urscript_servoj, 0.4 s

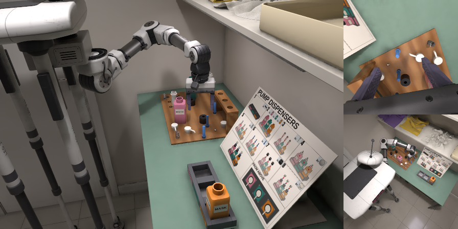R joints -46 107 86 118 73 85 33, 647 -112 175, 0 0 -100, -96 26 0, 80. Torso joints 679. Base. Camera 406 -1012 703, 11 85 -52, 98 -17 -6
servoj([-0.7964, 1.8637, 1.5020, 2.0619, 1.2808, 1.4902, 0.5743])
rq_move(70)
set_torso([0.679])
set_base([0.000, 0.000, 0.0000])

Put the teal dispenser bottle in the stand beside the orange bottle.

servoj([-1.0460, 1.8248, 1.4753, 2.0587, 1.2996, 1.5347, 0.8846])
set_base([0.000, 0.000, -0.0001])
